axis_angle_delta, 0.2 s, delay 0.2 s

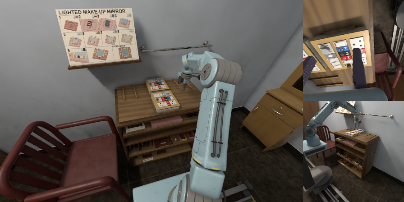R 621 -217 962, 0 1 -100, -100 -1 0, 71. Base. Head -14 41. Camera 22 164 1436, 73 -19 -66, -25 -97 0

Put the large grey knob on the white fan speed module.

position: -6.1 -3.9 3.4; rotation: -0.11 0.01 -0.99 0.5
base: 0.0 0.0 0.0
head: -0.1 0.1
